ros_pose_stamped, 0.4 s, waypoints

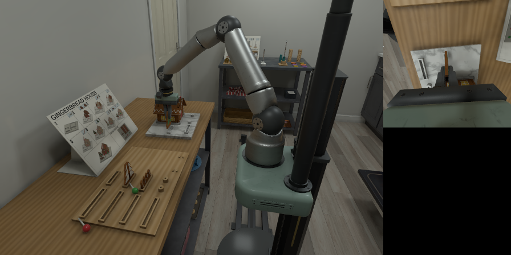R 510 -220 110, 0 0 -100, 100 2 0, 6. Base. Camera 141 827 620, 20 -86 -47, -98 -22 -2
pose: {position: {x: 0.5101, y: -0.2205, z: 0.1096}, orientation: {x: -0.699, y: -0.715, z: 0.000, w: 0.002}}
gripper: {position: 0.0062}
base: {forward: 0.0000, left: 0.0000, turn_left: 0.000}

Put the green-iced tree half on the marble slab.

pose: {position: {x: 0.5064, y: -0.2333, z: 0.0939}, orientation: {x: -0.699, y: -0.715, z: 0.001, w: 0.000}}
gripper: {position: 0.0004}
base: {forward: 0.0000, left: -0.0001, turn_left: 0.000}
